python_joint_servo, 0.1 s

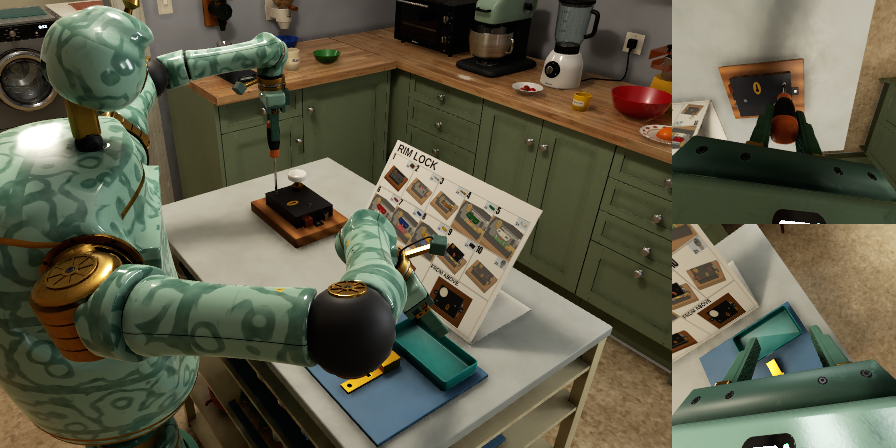R joints 106 36 -109 112 -147 81 -116, 541 -142 174, 58 1 -81, 0 -100 -1, 70. L joints -42 98 54 87 137 -120 -134, 400 556 240, 0 -1 -100, -3 100 -1, 28. Torso joints 386. Base. Camera 188 -811 797, 23 82 -52, 96 -27 0
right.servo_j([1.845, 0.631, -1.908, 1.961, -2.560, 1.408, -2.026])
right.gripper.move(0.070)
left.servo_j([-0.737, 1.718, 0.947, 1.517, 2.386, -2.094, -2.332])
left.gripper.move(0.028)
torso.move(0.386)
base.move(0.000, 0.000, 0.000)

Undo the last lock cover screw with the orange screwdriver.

left.servo_j([-0.744, 1.717, 0.941, 1.521, 2.375, -2.076, -2.401])
left.gripper.move(0.000)
